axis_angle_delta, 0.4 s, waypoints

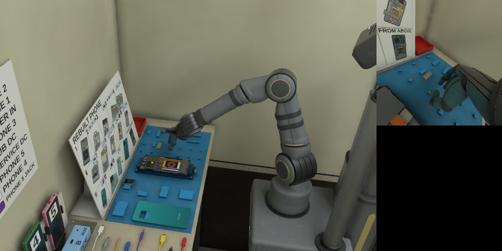R 495 -152 33, 33 8 -94, 17 -99 -2, 7, tips 14 26 90, 15 53 92, 6 37 63. Base. Camera 265 979 928, 12 -81 -57, -99 -16 3

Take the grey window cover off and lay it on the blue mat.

position: 4.7 7.4 0.1; rotation: 0.79 0.62 -0.06 23.9; gripper: 0.7; thumb: 0.0 0.0 0.0; index: 0.0 -0.1 0.0; middle: 0.0 0.0 0.0
base: 0.0 0.0 0.0
